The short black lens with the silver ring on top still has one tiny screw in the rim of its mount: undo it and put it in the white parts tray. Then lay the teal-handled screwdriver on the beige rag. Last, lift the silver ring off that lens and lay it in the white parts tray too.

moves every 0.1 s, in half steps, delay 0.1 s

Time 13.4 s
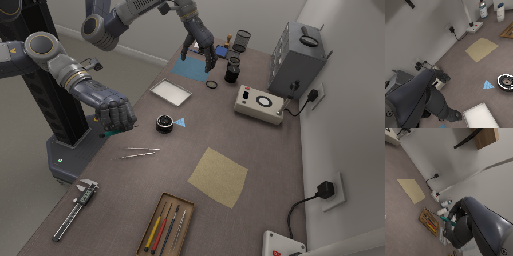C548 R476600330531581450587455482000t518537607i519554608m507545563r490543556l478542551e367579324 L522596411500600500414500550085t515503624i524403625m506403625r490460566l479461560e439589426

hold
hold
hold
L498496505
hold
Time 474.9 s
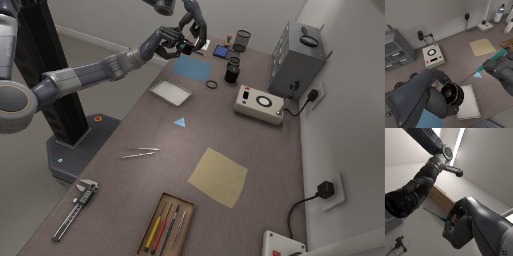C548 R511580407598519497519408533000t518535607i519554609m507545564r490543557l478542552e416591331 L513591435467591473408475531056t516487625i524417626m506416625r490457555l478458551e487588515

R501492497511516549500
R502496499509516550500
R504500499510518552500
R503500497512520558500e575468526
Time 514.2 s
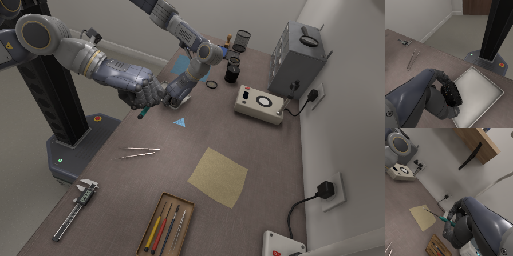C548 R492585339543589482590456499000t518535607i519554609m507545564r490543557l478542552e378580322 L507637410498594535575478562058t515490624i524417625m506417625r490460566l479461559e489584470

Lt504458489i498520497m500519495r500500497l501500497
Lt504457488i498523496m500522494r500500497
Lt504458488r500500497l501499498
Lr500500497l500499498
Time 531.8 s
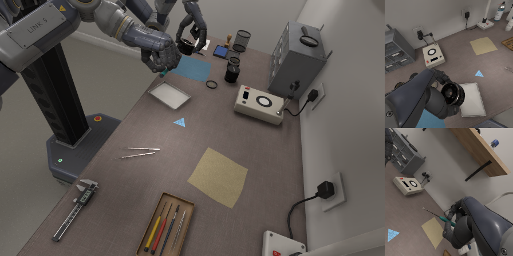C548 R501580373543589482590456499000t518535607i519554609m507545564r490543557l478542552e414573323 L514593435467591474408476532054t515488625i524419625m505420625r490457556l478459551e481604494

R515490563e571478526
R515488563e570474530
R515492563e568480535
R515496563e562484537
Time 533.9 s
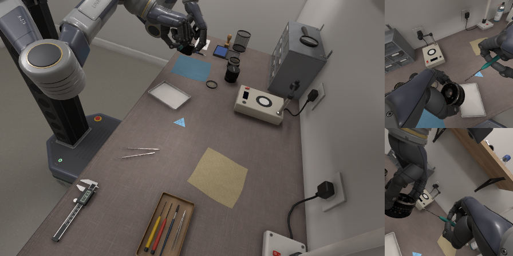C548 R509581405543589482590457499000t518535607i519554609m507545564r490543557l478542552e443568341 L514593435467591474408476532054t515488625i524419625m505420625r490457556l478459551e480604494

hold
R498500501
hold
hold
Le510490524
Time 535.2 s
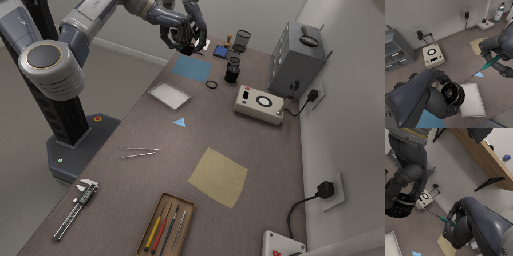C548 R509581405543589482590457499000t518535607i519554609m507545564r490543557l478542552e443568341 L514593435467591475408476532054t515488625i524419625m505420625r490457556l478459551e486588516

hold
R515510490e492504490 L497498499t503458487i497523496m501521495
R536524477502498499500e481514486
R550534469503496501500e479520485
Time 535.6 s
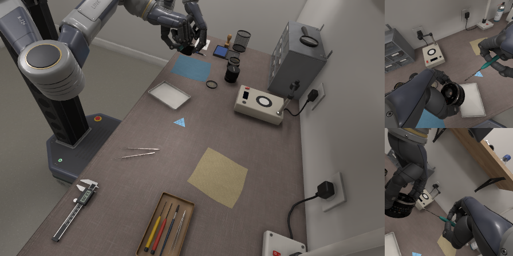C548 R512583404543589482590457499000t518535607i519554609m507545564r490543557l478542552e441569340 L514593435467591474408476532054t515488624i524419625m506420625r490457556l478459551e486588516

R557540471503496501500e483522490
R558546479500496500500e490526497
R557548486e500522506
R550546495502498499500
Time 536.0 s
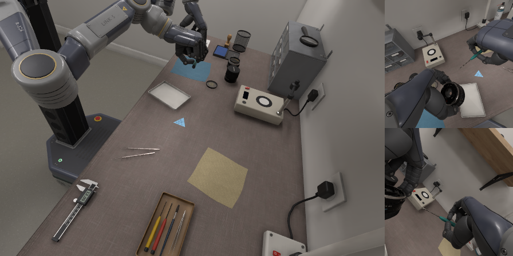C548 R525593398542589484591458502000t518535607i519554609m507545564r490543557l478542552e440574339 L514593435467591474408476532054t514488624i524419625m506420626r490457556l478459551e486588516

R542540503
R532530504
R525522503
R518516501
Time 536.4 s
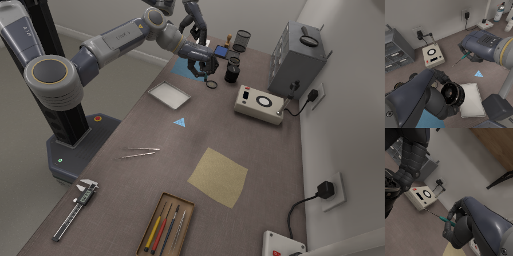C548 R534601399542589485591458502000t518535607i519554609m507545564r490543557l478542552e442577342 L514593435467591474408476532054t514488624i524419625m506420626r490457556l478459551e486588516

R512512502
R504508500
hold
R498498501
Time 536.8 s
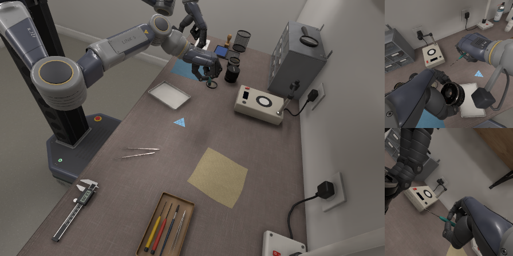C548 R537604399542589485590457502000t518535607i519554609m507545564r490543557l478542552e442578344 L514593435467591474408476532054t514488624i524419625m506420626r490457556l478459551e486588516

hold
Lt505458488m500521494
hold
hold
R489500515
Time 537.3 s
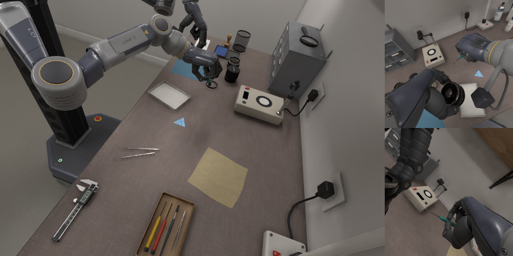C548 R537604399542589485590457502000t518535607i519554609m507545564r490543557l478542552e442578344 L514593435467591474408476532054t515488624i524419625m506420626r490457556l478459551e486588516

R480502532
R481504533e512500514
R485502527
R487502520
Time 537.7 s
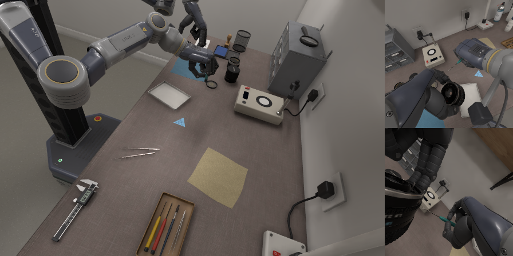C548 R533604405543589485590457502000t518535607i519554609m507545564r490543557l478542552e444579346 L514593435467591474408476532054t515488624i524419625m506420625r490457556l478459551e486588516

R491502514
R494500507
hold
hold
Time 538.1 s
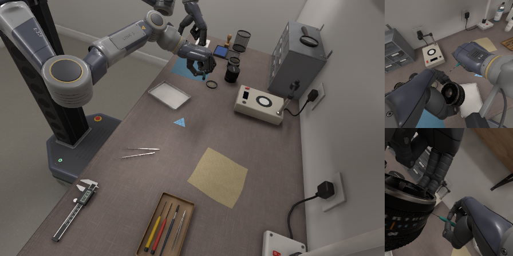C548 R532605407542589485590457502000t518535607i519554609m507545564r490543557l478542552e445579347 L514593435467591474408476532054t515488624i524419625m506420625r490457556l478459551e486588516

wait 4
R483482490497502499500
R466466479497504499500
R455454473
R448448473497504499500e482478471
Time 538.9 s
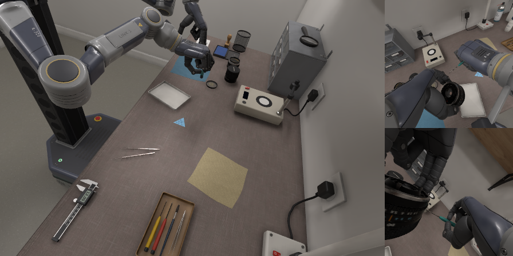C548 R528600404543589484590457501000t518535607i519554609m507545564r490543557l478542552e442578343 L514593435467591474408476532054t515488624i524419625m506420625r490457556l478459551e486588516

R446444483497506499500e491470478
R447444496e497472488
R454454510e506476500
R462464519
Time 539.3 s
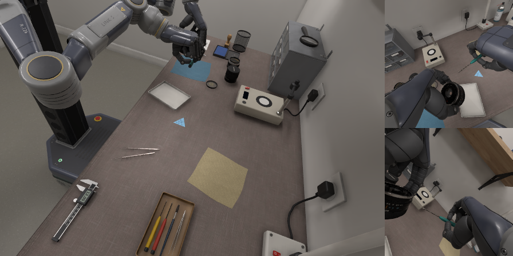C548 R517588401543588482590456499000t518535607i519554609m507545564r490543557l478542552e441572340 L514593435467591474408476532054t515488624i524419625m506420625r490457556l478459551e486588516

R470474523
R478480520
R483486517
R486492514
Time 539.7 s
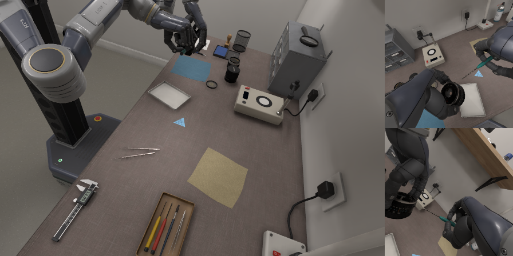C548 R511583406543588482590456499000t518535607i519554609m507545564r490543557l478542552e444570343 L514593435467591474408476532054t515488624i524419625m506420625r490457556l478459551e486588516

R491498510
R497500508
R500500504
R500500504
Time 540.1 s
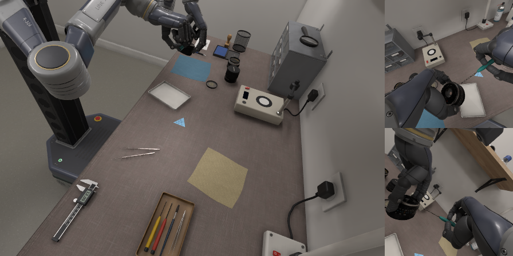C548 R510583408543588482590456499000t518535607i519554609m507545564r490543557l478542552e445570344 L514593435467591474408476532054t515488624i524419625m506420625r490457556l478459551e486588516

hold
R497500503
hold
hold
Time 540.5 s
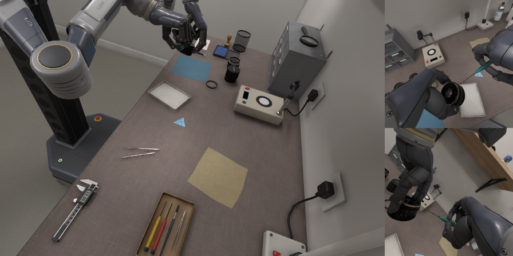C548 R510583409543589481590456499000t518535607i519554609m507545564r490543557l478542552e446570344 L514593435467591474408476532054t515488624i524419625m506420625r490457556l478459551e486588516

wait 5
R496500500
R494500500
R494500502
hold
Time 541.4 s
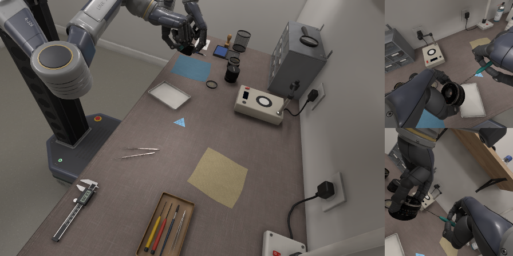C548 R510583409543589482590456499000t518535607i519554609m507545564r490543557l478542552e446570345 L514593435467591474408476532054t515488624i524419625m506420625r490457556l478459551e486588516

R497500503
R498500505
hold
hold
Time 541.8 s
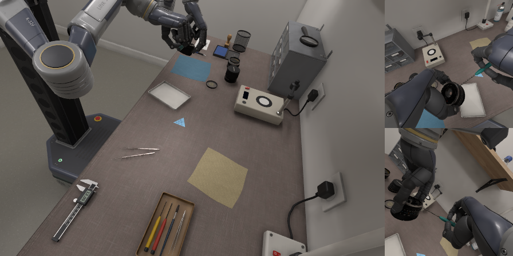C548 R510584410543589482590456499000t518535607i519554609m507545564r490543557l478542552e446570345 L514593435467591474408476532054t515488624i524419625m506420625r490457556l478459551e486588516

hold
hold
hold
hold
hold
hold
hold
R498498501
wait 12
R496500501
hold
hold
R498498501
hold
hold
hold
hold
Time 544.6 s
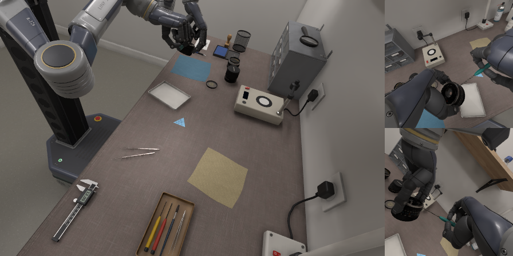C548 R510584410543589481590456499000t518535607i519554609m507545564r490543557l478542552e447570345 L514593435467591474408476532054t515488624i524419625m506420625r490457556l478459551e486588516

R498500501
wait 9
R496498501
hold
hold
hold
R497498499
hold
hold
hold
hold
hold
R497498499
R497496497
R496496495
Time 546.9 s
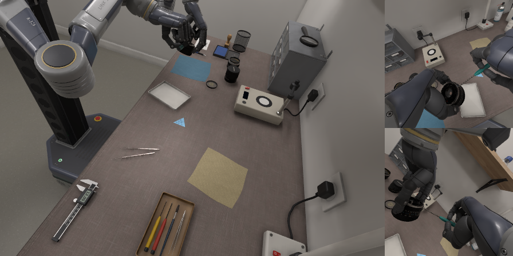C548 R510584410543589481590456499000t518535607i519554609m507545564r490543557l478542552e447570345 L514593435467591474408476532054t515488624i524419625m506420625r490457556l478459551e486588516

hold
hold
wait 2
R497500503
hold
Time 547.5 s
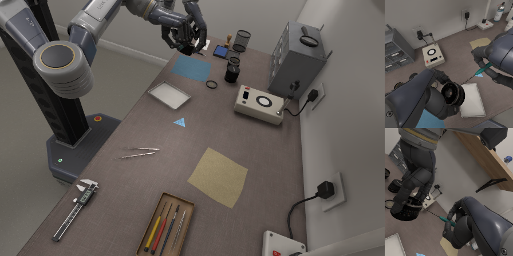C548 R510583410543589482590456499000t518535607i519554609m507545564r490543557l478542552e446570345 L514593435467591474408476532054t515488624i524419625m506420625r490457556l478459551e486588516

hold
hold
R497498499
hold
hold
hold
hold
hold
R498500501
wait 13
R500498500
hold
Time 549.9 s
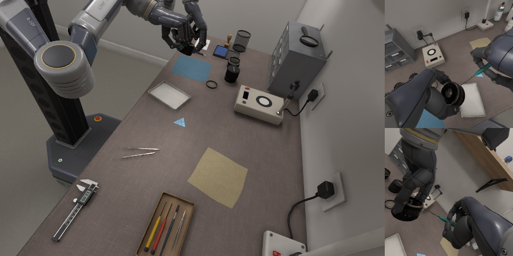C548 R510584410543589481590456499000t518535607i519554609m507545564r490543557l478542552e447570346 L514593435467591474408476532054t515488624i524419625m506420625r490457556l478459551e486588516

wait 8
R496500500
hold
hold
L498498501
hold
hold
hold
hold
hold
hold
hold
R498498501
hold
Lt505458487i498522497m500522493
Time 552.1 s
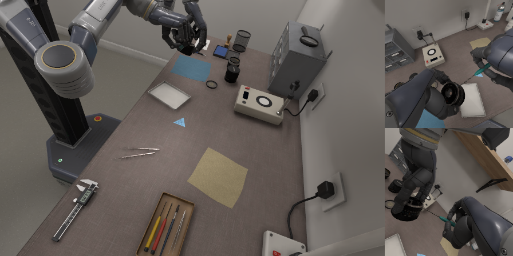C548 R510584410543589482590456499000t518535607i519554609m507545564r490543557l478542552e447570346 L514593435467591474408476532054t515488624i524419625m506420625r490457556l478459551e486588516

R498500501
hold
hold
hold
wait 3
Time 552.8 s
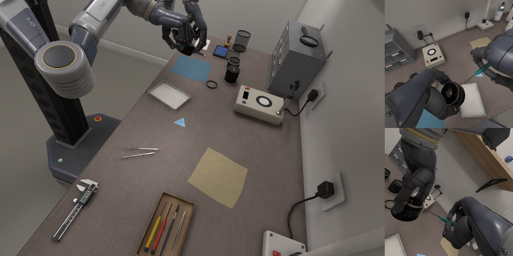C548 R510584410543589482590456499000t518535607i519554609m507545564r490543557l478542552e447570346 L514593435467591474408476532054t515488624i524418626m506420625r490457556l478459551e486588516

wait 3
R496498501499498496500
R496498501496496491500e493500492
R496500501497496488500
R496500501497496488500
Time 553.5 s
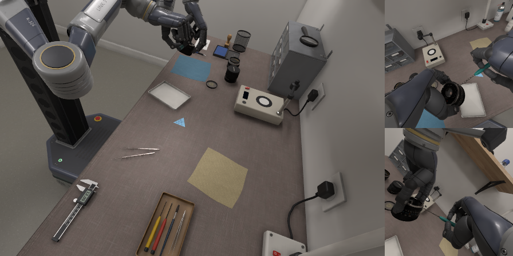C548 R510583410548586481587451501000t518535607i519554609m507545564r490543557l478542552e445570344 L514593435467591474408476532054t515488624i524418626m506420625r490457556l478459551e486588516

R496500501497496488500
R496500501497496486500
R498500501497496486500
R496500501497496488500e491502488
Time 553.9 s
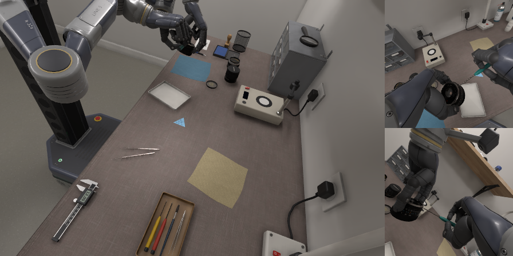C548 R510583410557580481582443505000t518535607i519554609m507545564r490543557l478542552e443572343 L514593435467591474408476532054t515488624i524418626m506420625r490457556l478459551e486588516

R496500500497494488500
R496498500497494488500
R496500501497496488500
R496500501497496488500
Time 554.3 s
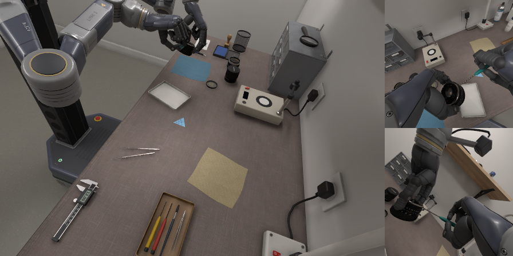C548 R510583410564574482576436509000t518535607i519554609m507545564r490543557l478542552e441573340 L514593435467591474408476532054t515488624i524418626m506420625r490457556l478459551e486588516

R498500501497496488500
R498500501497496488500
R497498499497496486500
R496498500497496486500
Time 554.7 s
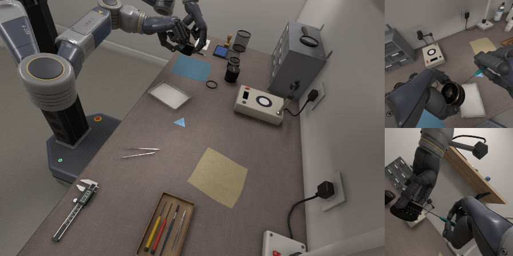C548 R510583411572568483570430513000t518535607i519554609m507545564r490543557l478542552e439575339 L514593435467591474408476532054t516488624i524418626m506420625r490457556l478459551e486588516

R496500500497496488500e490500491
R497500499497494488500
R497498499497494488500 Lt502458487i497523496
R496498500497496488500
